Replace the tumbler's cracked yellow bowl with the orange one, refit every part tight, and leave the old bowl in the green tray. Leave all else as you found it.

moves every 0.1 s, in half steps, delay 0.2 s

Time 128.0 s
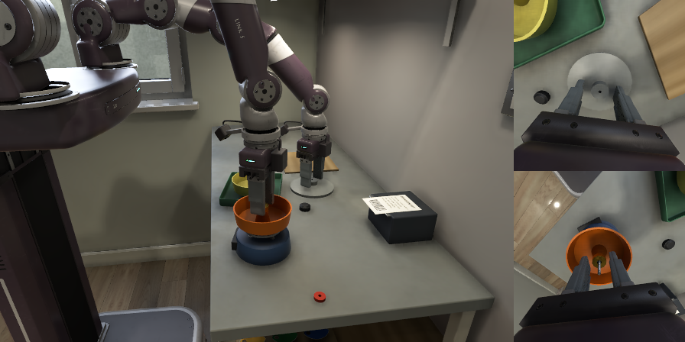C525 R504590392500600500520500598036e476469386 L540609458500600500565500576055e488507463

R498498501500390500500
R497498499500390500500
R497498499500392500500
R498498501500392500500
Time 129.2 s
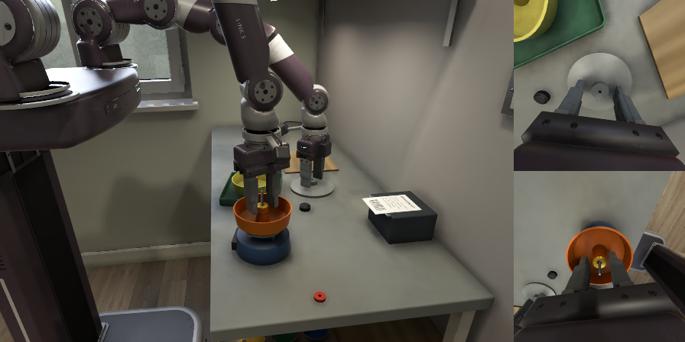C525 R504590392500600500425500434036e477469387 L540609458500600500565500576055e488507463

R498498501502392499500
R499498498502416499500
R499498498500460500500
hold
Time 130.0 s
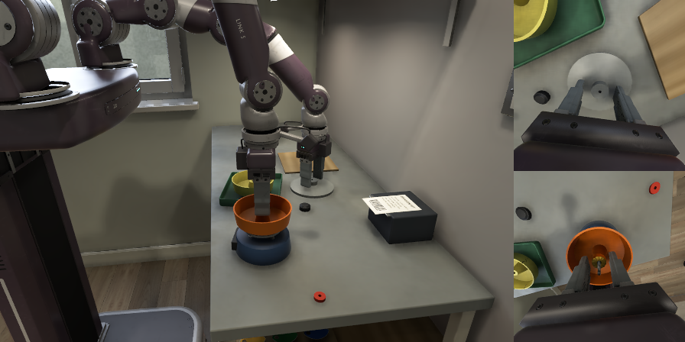C525 R504590392500600500496500400031e477469386 L540609458500600500565500576055e488507463

hold
R497498499500526500500
R497500499500568500500
R497500499500598500500
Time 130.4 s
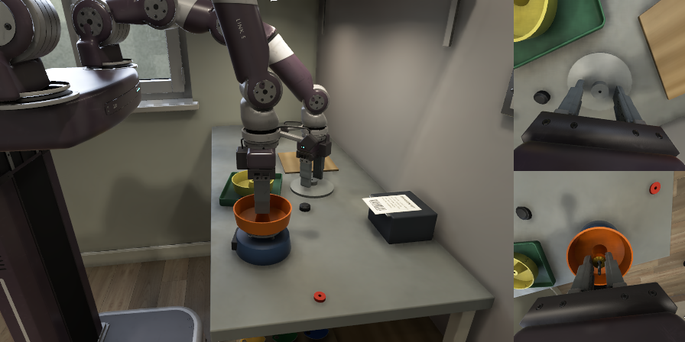C525 R504590392500600500493500400024e477469387 L540609458500600500565500576055e488507463

R497502499499606498500
R497502499499606498500
R497502499500608500500
R497504499500608500500
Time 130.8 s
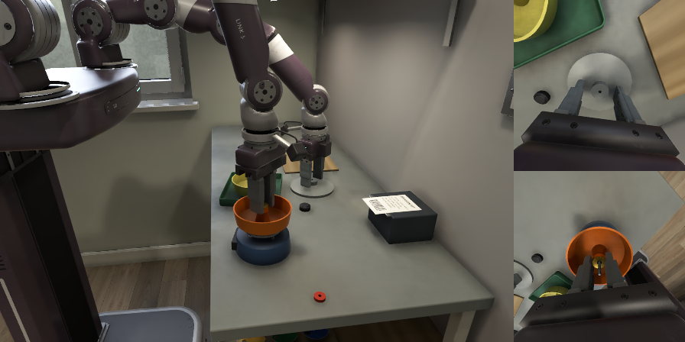C525 R504590392500600500429500430024e477469386 L540609458500600500565500576055e488507463

R497504499500608500500
R497504499500608500500
R497504499500606500500
R497504499500608500500
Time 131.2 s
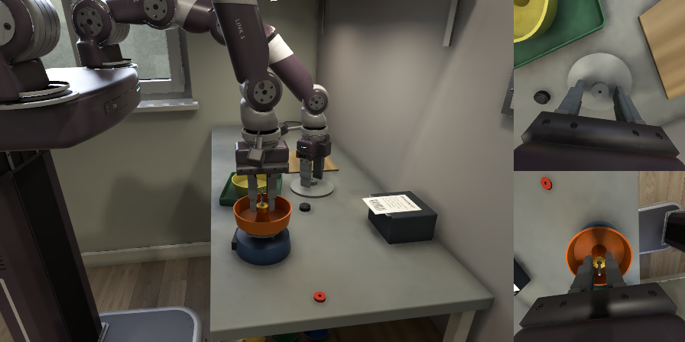C525 R504590392500600500401500514024e477469386 L540609458500600500565500576055e488507463

R497504499499608498500
R497504499499608498500
R497504499500608500500
R497504499498606501500
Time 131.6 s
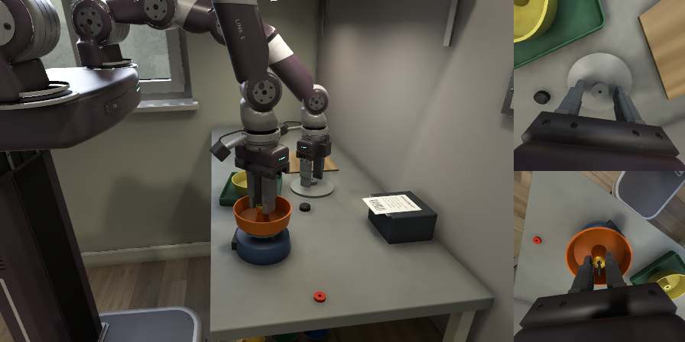C525 R504590392500600500435500576024e477469386 L540609458500600500565500576055e488507463

R497504499498606501500
R499504498499608498500
R499504498497608499500
R499504498498608501500
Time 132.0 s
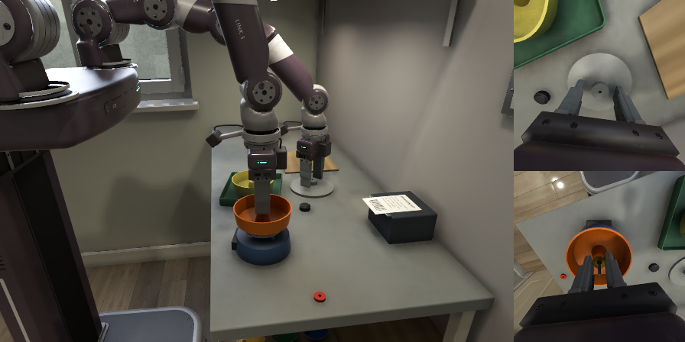C525 R504590392500600500522500598024e477469386 L540609458500600500565500576055e488507463

R499504498498608501500
R497504499498606501500
R497504499498606501500
R497502499498608501500
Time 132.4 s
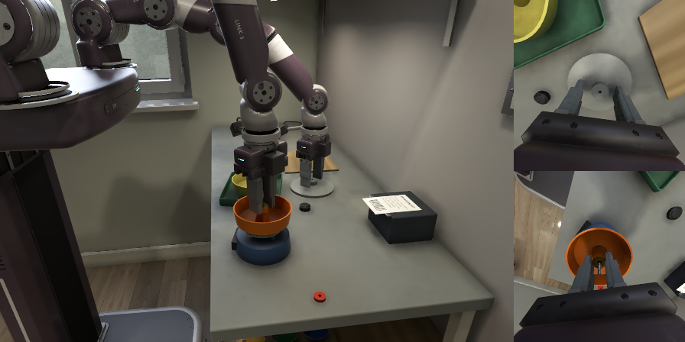C525 R504590392500600500586500551024e477469386 L540609458500600500565500576055e488507463

R497502499498608501500
R497502499498606501500
R497500499498608501500
R497500499498594501500
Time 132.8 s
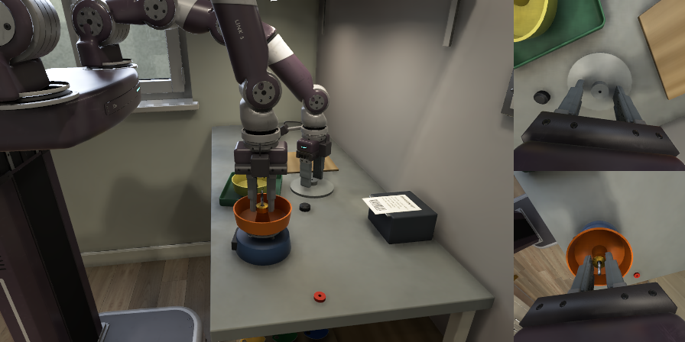C525 R504590392500600500598500482024e477469386 L540609458500600500565500576055e488507463

R497498499498566501500
R497498499500538500500
R497498499500516500500
hold
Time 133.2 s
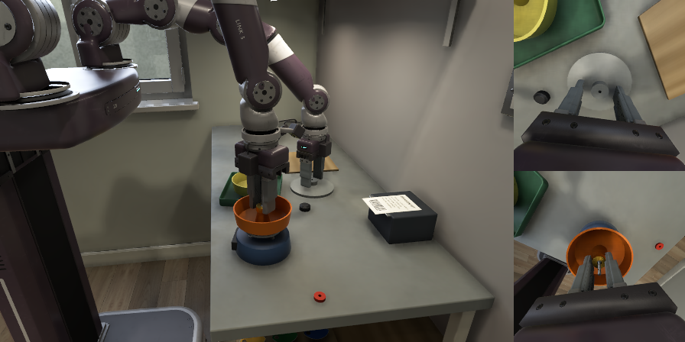C525 R504590392500600500569500427024e477469386 L540609458500600500565500576055e488507463

hold
R497498499500500500513
hold
hold
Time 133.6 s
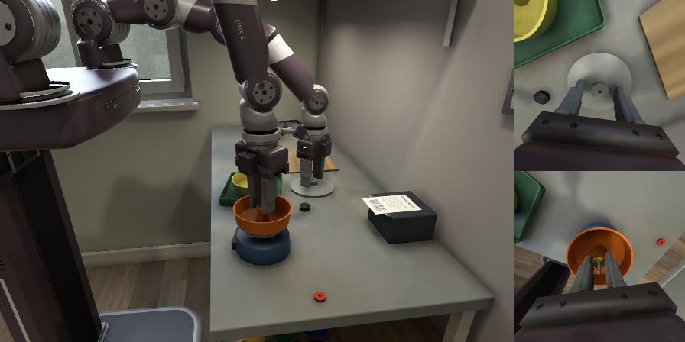C525 R504590392500600500567500426026e477469387 L540609458500600500565500576055e488507463

R500498500
R500498500500492500500
R498498501500454500500
R498498501500414500500
R498498501500396500500
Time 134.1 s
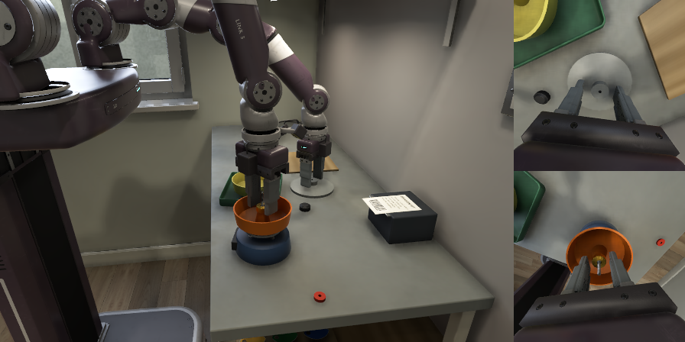C525 R504590392500600500569500428037e477469386 L540609458500600500565500576055e488507463

R497500499500394500500
R497500499500392500500
R499498498500392500500
R500498500500392500500
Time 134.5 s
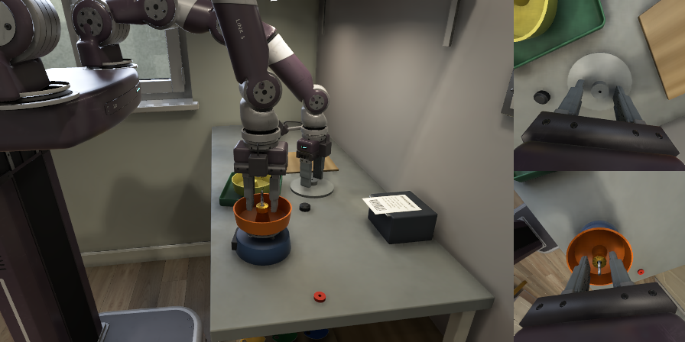C525 R504590392500600500600500502037e477469387 L540609458500600500565500576055e488507463

R498498501500394500500
R498498501500392500500
R497498499500392500500
R497498499498392501500
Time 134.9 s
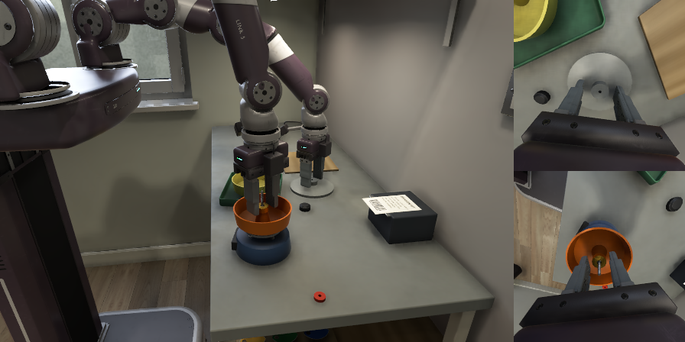C525 R504590392500600500574500567037e477469387 L540609458500600500565500576055e488507463

R498498501498394501500
R498500501501392502500
R497500499501392502500
R499498498500394500500
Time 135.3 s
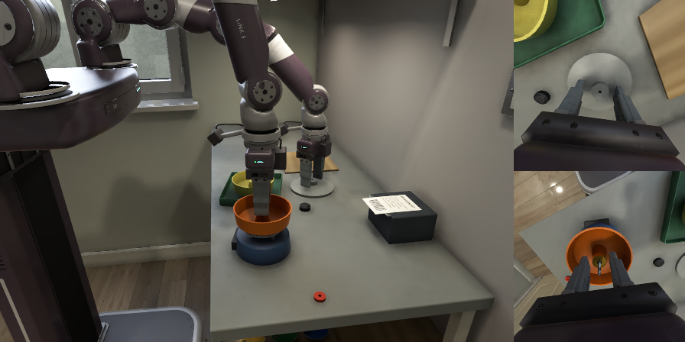C525 R504590392500600499501501600037e477469387 L540609458500600500565500576055e488507463

R497498499500398500500
R498498501500420500500
R498498501500448500500
R498498501500474500500
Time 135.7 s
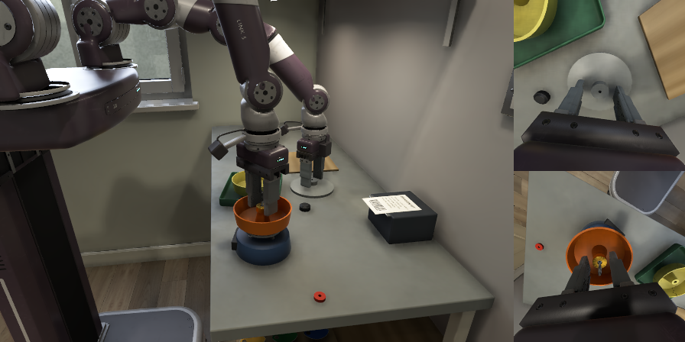C525 R504590392500600500428500570037e477469386 L540609458500600500565500576055e488507463

hold
hold
R499498498500500500463
hold
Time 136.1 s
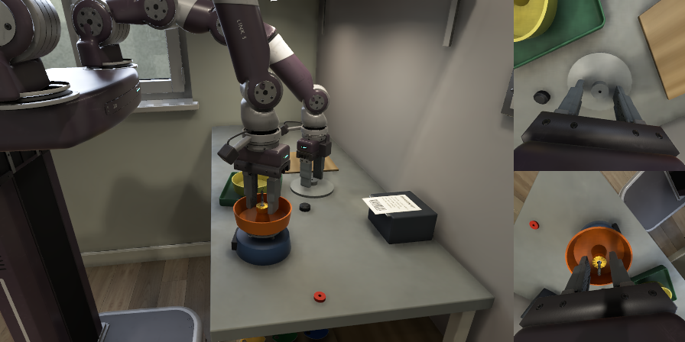C525 R504590392500600500413500550037e477469387 L540609458500600500565500576055e488507463

hold
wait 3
R497508499
R497516499499506498500
R497520499499536498500
